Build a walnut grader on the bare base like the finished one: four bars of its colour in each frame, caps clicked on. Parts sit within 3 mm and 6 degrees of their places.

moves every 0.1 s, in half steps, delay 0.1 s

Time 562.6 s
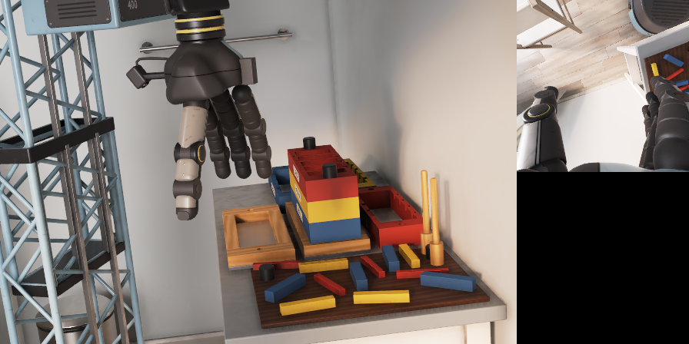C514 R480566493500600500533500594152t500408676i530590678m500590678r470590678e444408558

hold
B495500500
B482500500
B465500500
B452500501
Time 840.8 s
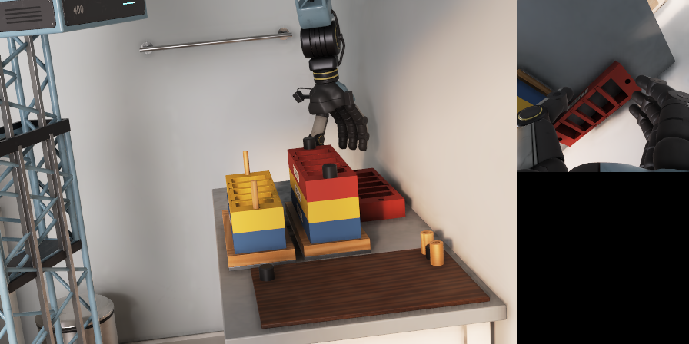C514 R535613724509599509573488568106t500434676i530564678m500563678r470564678e503436684

R525514447497564504500e500506513
R542514448497564504500e505514493
R550516451498562501500e510524480
R550524456498554501500e514536478
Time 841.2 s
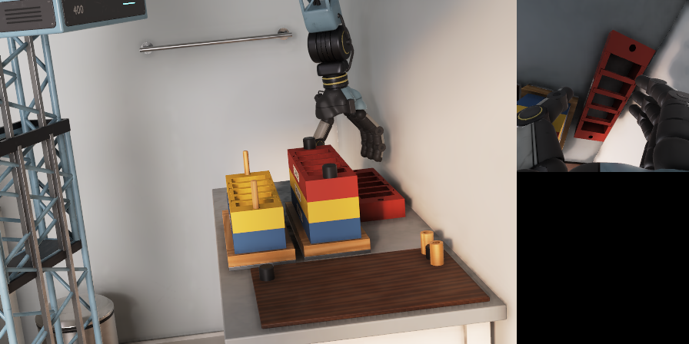C514 R542616714509600503595490530106t500434676i530564678m500563678r470564678e504439683

R542534464498544501500e514542487
R528542480500526500500e512544501
R512540492500510500500e508536507
R500526500
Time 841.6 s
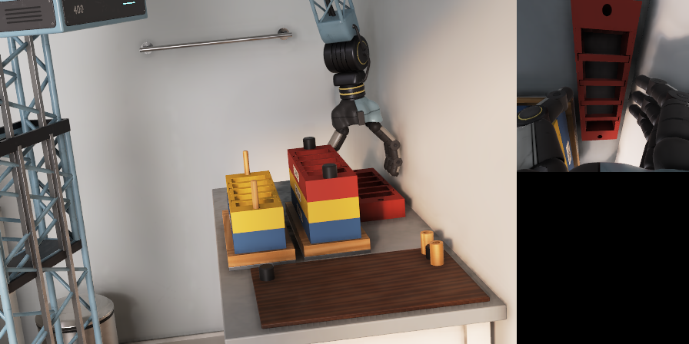C514 R548624709508600501599492509106t500434676i530564678m500563678r470564678e507448681

hold
hold
hold
hold
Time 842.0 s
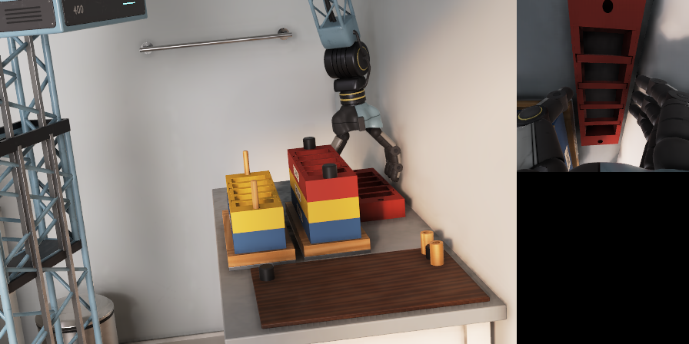C514 R548625709509600501599491509106t500434676i530564678m500563678r470564678e507449682

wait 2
R500514500
R500530500
R500542500
R501538502
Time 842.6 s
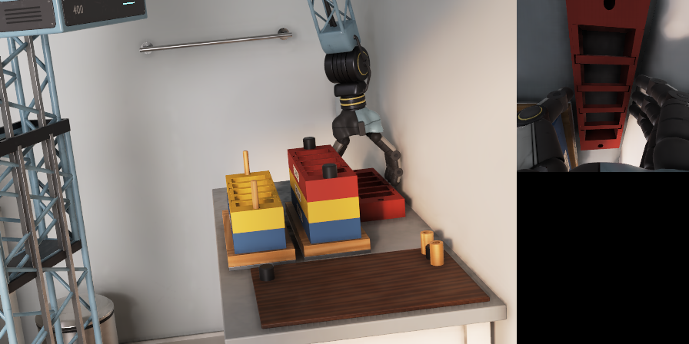C514 R548630709508600501599491509106t500434676i530564678m500563678r470564678e507453683

R498524501
R500508500
hold
Rt500501499i500498500m500497500r500498500
Rt500505499i500495500m500494500r500495500
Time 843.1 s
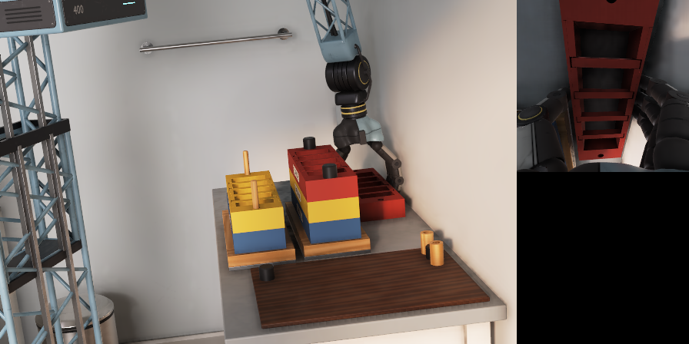C514 R548633709509600501599491509106t500434676i530564678m500563678r470564678e508456684

Ri500494500r500495500
Rt500504500i500494500m500494500r500495500
Ri500494500m500499500r500495500
Rt500503501i500497500m500497500r500497500
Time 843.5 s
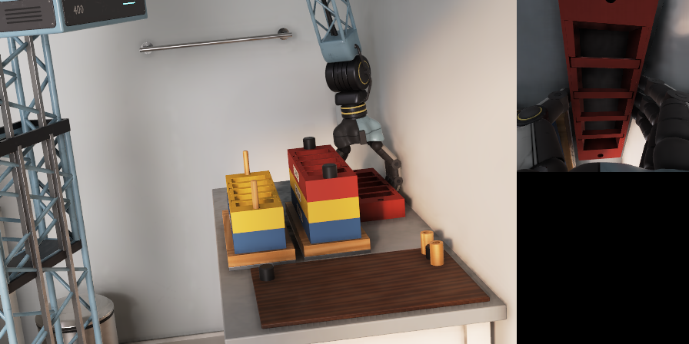C514 R548633709509600501599491509098t500438675i530559678m500559678r470559678e508456684

Rt500515500i500493500m500492500r500493500
Rt500526499i500488500m500486500r500487500
Rt500528498i500486500m500485500r500486500
Rt500530497i500483499m500482499r500483499
hold
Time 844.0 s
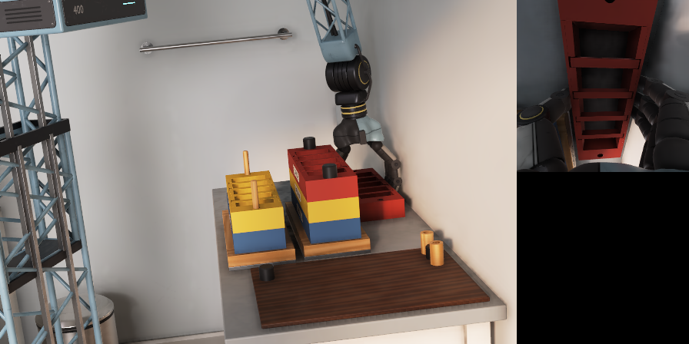C514 R548633709508600501599492509094t500440676i530557678m500557678r470557678e508456683

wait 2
R500496500
R500492500
R500478500
R500460500
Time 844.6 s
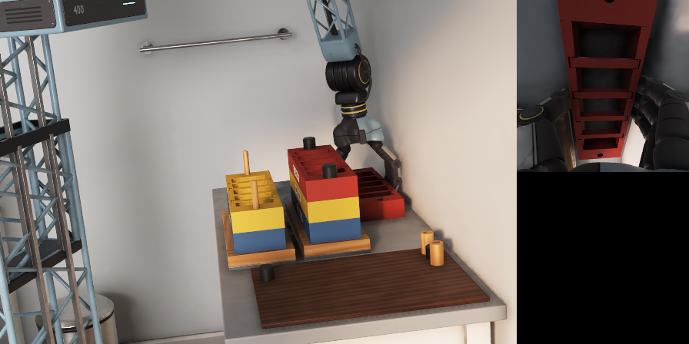C514 R548632709508600501599492509094t500440676i530557678m500557678r470557678e508455683

R500430500
R499404498
R498380496
R493368495e469392459
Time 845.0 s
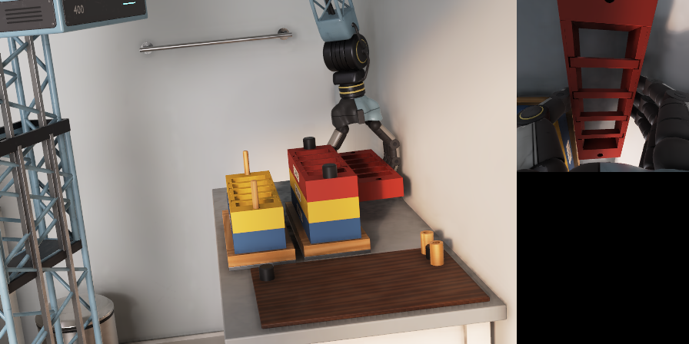C514 R548615709509600501599491509094t500440676i530557678m500557678r470557678e504439681

R489364492e463390451
R484364486e457392450
R473370477e449392451
R459382467e445398451
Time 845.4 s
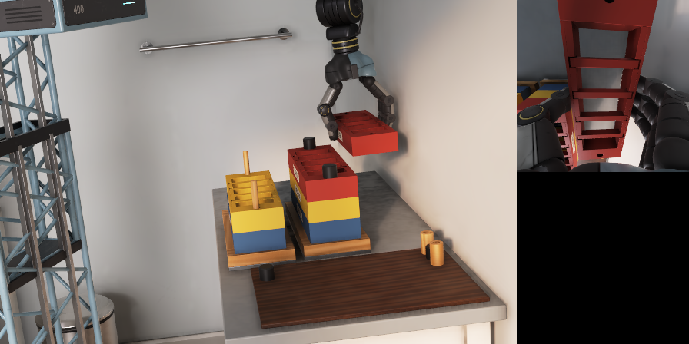C514 R545588707509600501599491509094t500440676i530557678m500557678r470557678e496417672

R434422443e448416463
R412464425e458436478
R399498416498502501500e470456497
R399506416e475464512
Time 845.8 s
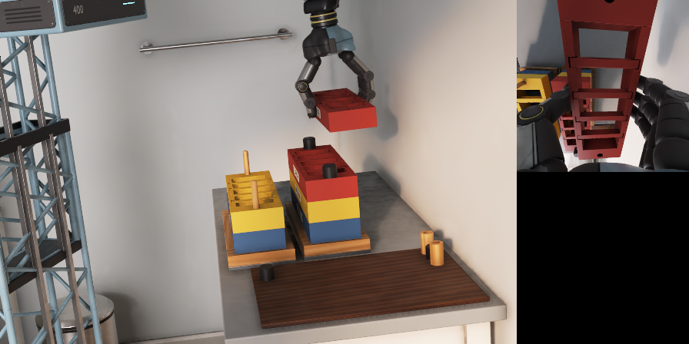C514 R530579693510600501599490509094t500440676i530557678m500557678r470557678e487402668

R396508415e478472528
R395508413e481478543
R395510413e487490555
R396510415e493502563
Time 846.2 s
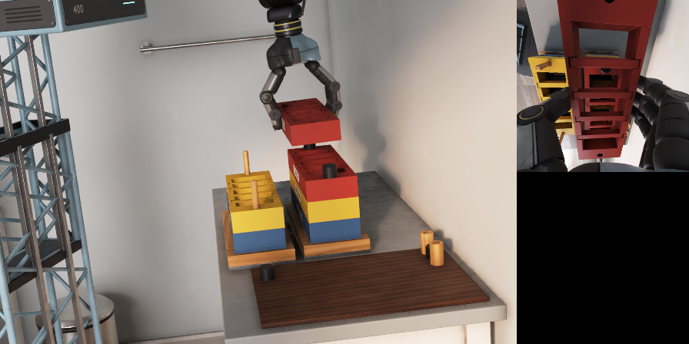C514 R509581676510600501599490509094t500440676i530557678m500557678r470557678e483398677

R397508417e500512560
R399508416496502502500e509522545
R406508421e515528531
R420510432
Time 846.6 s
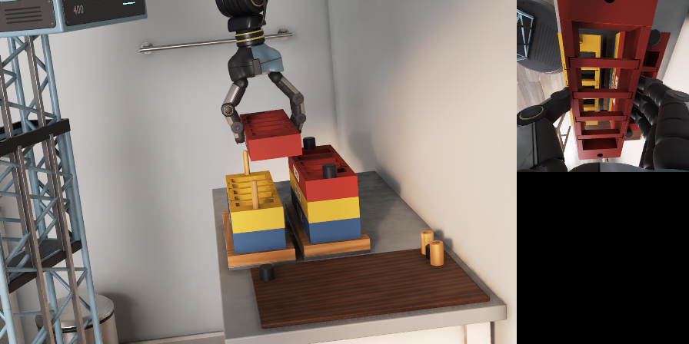C514 R490583659510600500599490508094t500440676i530557678m500557678r470557678e484401686

R448516457
R474522479
R493516495
hold
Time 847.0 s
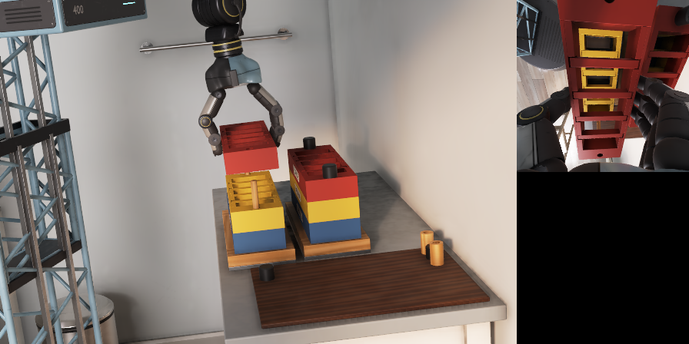C514 R483587653509600500599491508094t500440676i530557678m500557678r470557678e489408688

hold
hold
R500498500
hold
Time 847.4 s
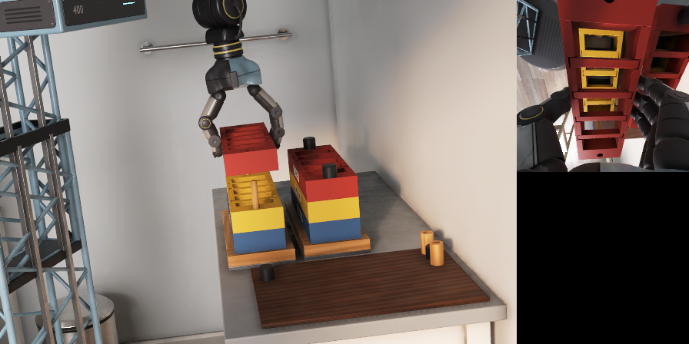C514 R483587653509600500599491508094t500440676i530557678m500557678r470557678e489408688

hold
R499508498501500502500
R502518499
R502520499501500502500
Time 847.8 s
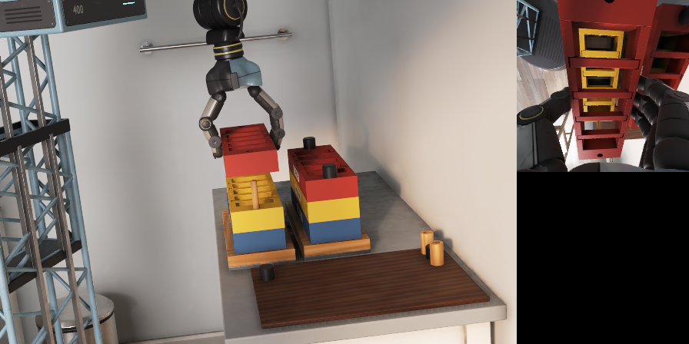C514 R483589653508600500599492508094t500440676i530557678m500557678r470557678e490410687

R502514499
R500510500
R497512499
R500516500
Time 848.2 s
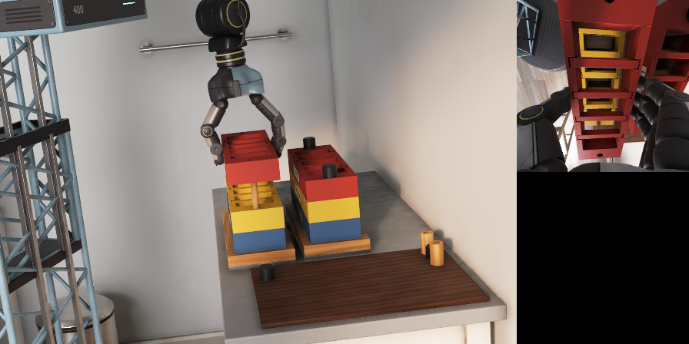C514 R483592653508600500599492508094t500440676i530557678m500557678r470557678e492413687

R500518500
hold
R497502499
hold
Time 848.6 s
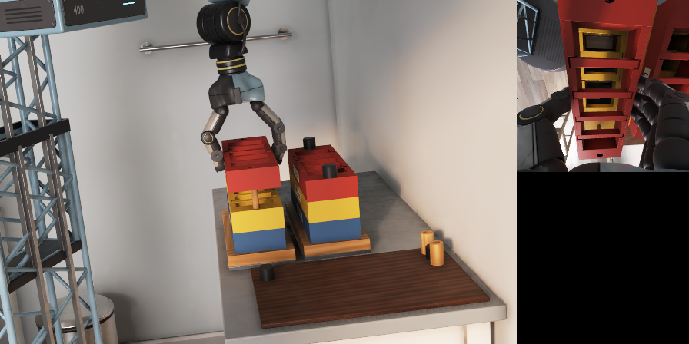C514 R483594653508600500599492508094t500440676i530557678m500557678r470557678e494416688

hold
hold
R500510500e506516508
R499524498e514532511
R499536498e520546513
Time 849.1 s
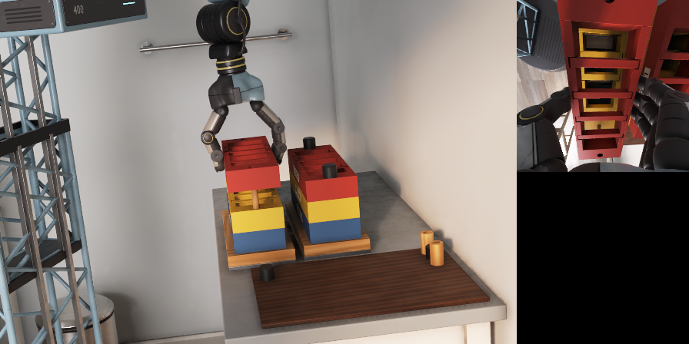C514 R483596653508600500599492508094t500440676i530557678m500557678r470557678e495419689

R500538500e520548513
R500532500e516538510
R498522501e511530508
R500510500e504514505
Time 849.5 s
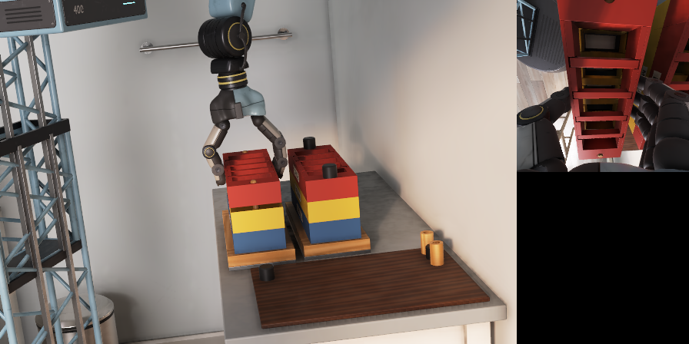C514 R483603653508600500599492508094t500440676i530557678m500557678r470557678e499428691

R499504498t500523498i500488500m500487500r500488500e502506504
Rt500508500i500496500m500496500r500496500e500502504
Rt500499500i500501500m500501500r500501500
hold
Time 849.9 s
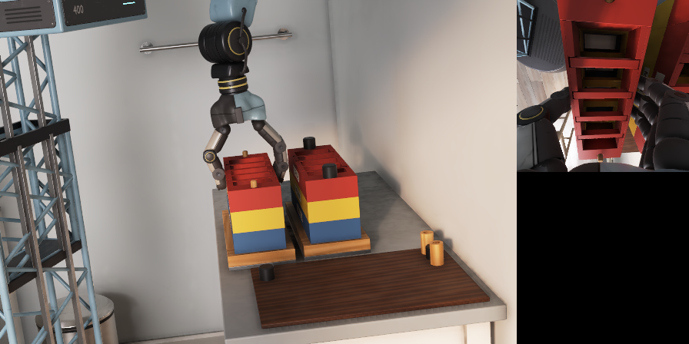C514 R483604653508600500599492508096t500439676i530557678m500558678r470558678e499428692

Ri500501500m500501500r500501500
Rt500499500r500501500
R500500500t500497500i500503500m500503500r500503500
Rt500494500i500507500m500507500r500507500
Rt500493500i500508500m500508500r500507500
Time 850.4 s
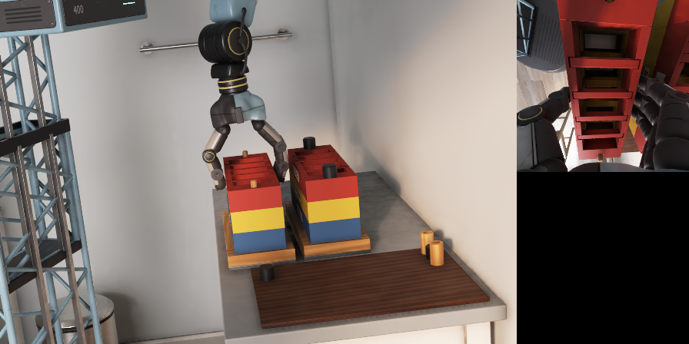C514 R483604653508600500599492508104t500435676i530562678m500562678r470562678e499428692

Rt500496500i500505500m500505500
hold
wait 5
R500486500
R500468500
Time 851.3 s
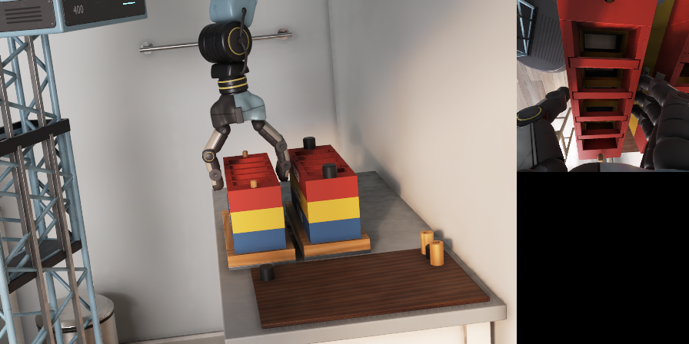C514 R483604653508600500599492508112t500431676i530566678m500567678r470567678e498428692

R500446500
R499434498e464420477
R499440498e464426477
R500456500e472446483
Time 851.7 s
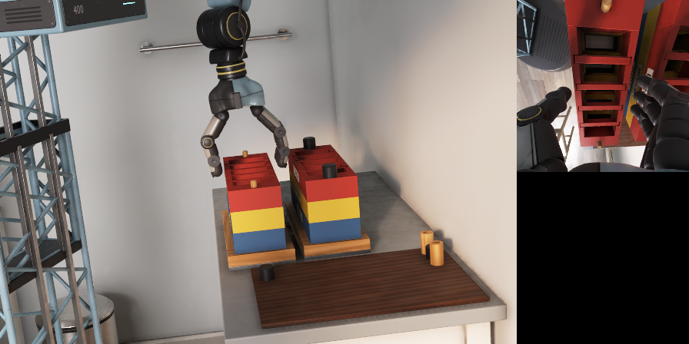C514 R483593653509600500599491508112t500431676i530566678m500567678r470567678e492414688

R498478501e486472489
Re495488494
hold
hold
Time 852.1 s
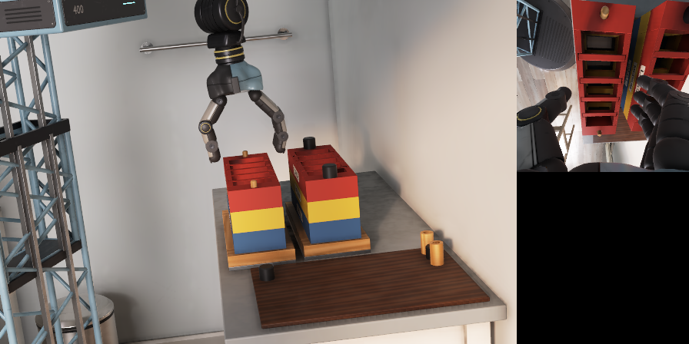C514 R483589653508600500599492508112t500431676i530566678m500567678r470567678e490410687

Rt500499501i500503500m500501501r500503500
Rt500492502i500515499m500507502r500518499
Rt500488502i500539491m500515501r500536493
Rt500480500i500543487m500519500r500548482
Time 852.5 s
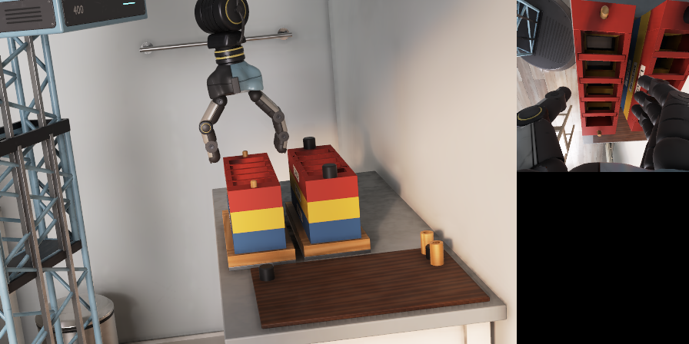C514 R483589653508600500599492508122t500427677i530577678m500572679r470578678e490410686

Rt500487500i500536484m500515499r500533485
Ri500519488m500508499r500518489
Rt500494498i500511492r500509493
Ri500507495r500506495
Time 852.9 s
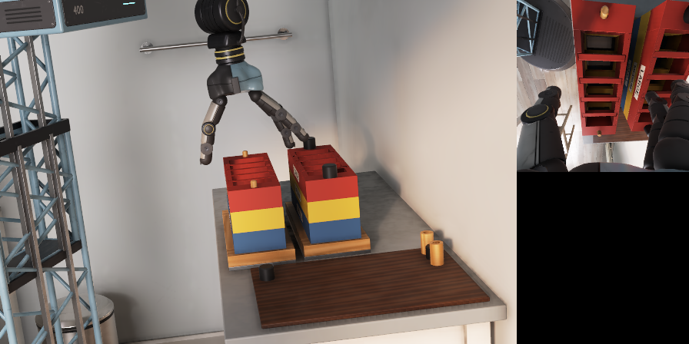C514 R483589653508600500599492508152t500412678i530619661m500590678r470619661e490410686

hold
R500490500
R500474500r500501499e481468489
R507456492501508502500e468444467
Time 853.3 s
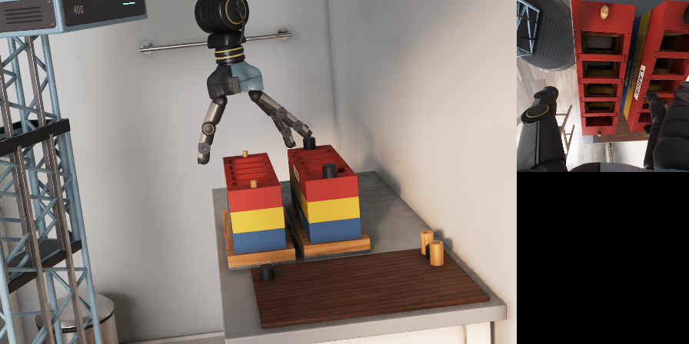C514 R483588653508600500599492508152t500408676i530624658m500590678r470624657e489408686

R518444482501520502500e455426431
R532452466500536500500e458432409
R542476455500546500500e473460400
R550498451501552502500e488486394
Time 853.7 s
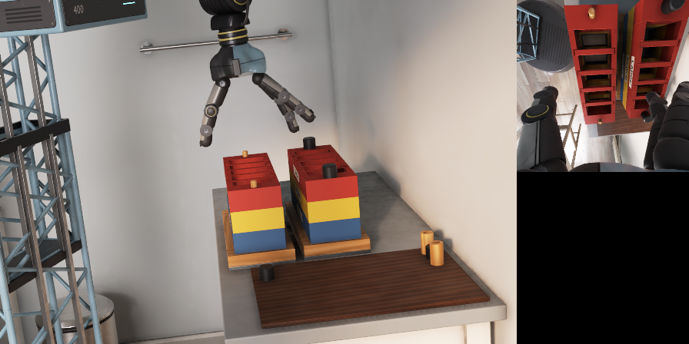C514 R487579649508600499599492491152t500407676i530623658m500590678r470625657e482396671

R552506452501554502500e492498388
R551506450500554500500
R551506449502556499500
R554506447502558499500
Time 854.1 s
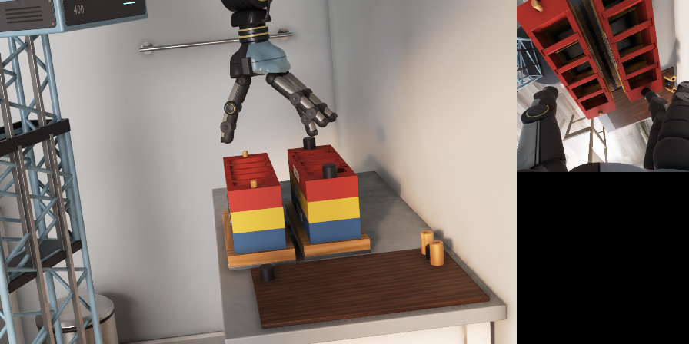C514 R497580639506600496589493455152t500407676i530623658m500590678r470625657e480396649

R559506444500560500500
R560508441500562500500
R562508441502566499500
R564508440502568499500
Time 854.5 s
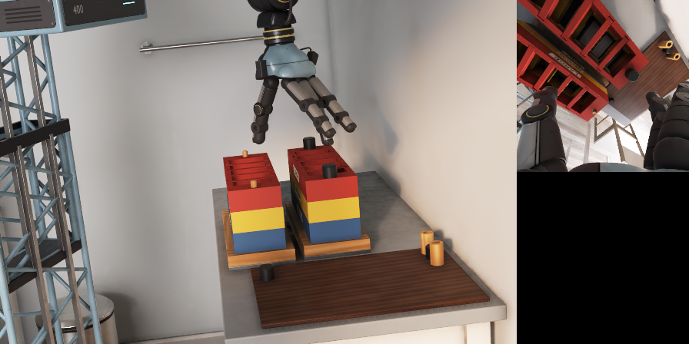C514 R509581628503600495562494422152t500407676i530623658m500590678r470625657e478400632

R563508438502566499500e500530451
R564506440500566500500e505530460
R563508438500566500500
R563506438499566498500
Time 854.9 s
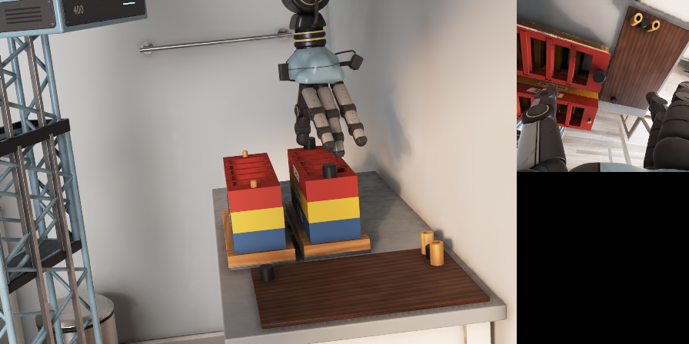C514 R522583616500600495520495402152t500407676i530623658m500590678r470625657e479407623

R562510441499566498500
R564508440499566498500
R564508440500566500500
R565508437502566499500e516542483
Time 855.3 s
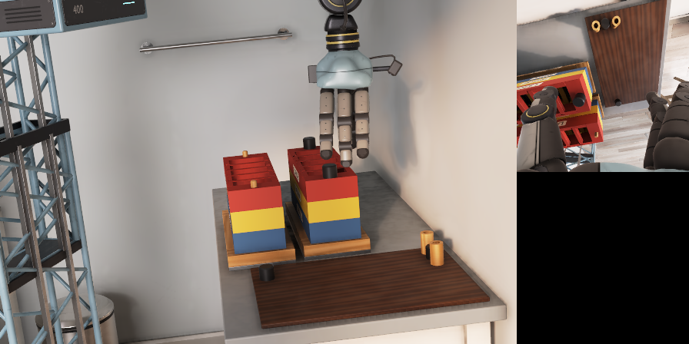C514 R535584604498600495473495404152t500407676i530623658m500590678r470625657e483415620

R563516438501566497500e521550483
R560536437499566498500e529568486
R557564443499560498500e539588490
R546600457499548498500e543610488
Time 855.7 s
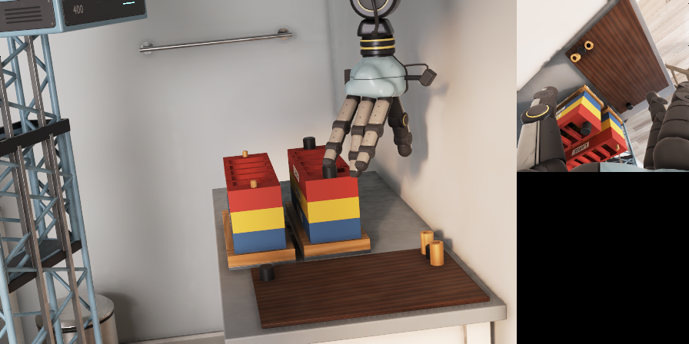C514 R547589591497600497433496426152t500407676i530623658m500590678r470625657e488428617

R532620469499532498500e539618488
R514624484499518498500e533616490
R507608492e522594494
R502580499e516570497
